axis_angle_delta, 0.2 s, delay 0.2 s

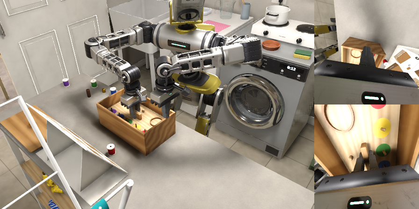R 419 -52 81, 0 0 -100, 98 -21 0, 14. L 460 133 182, 0 0 -100, 98 -20 0, 0. Base. Camera 1171 576 852, -67 -45 -59, -53 85 -5

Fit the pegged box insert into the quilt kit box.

right position: 0.0 0.0 -0.4; gripper: 0.0
left position: 0.0 0.0 0.0
base: 0.0 0.0 0.0
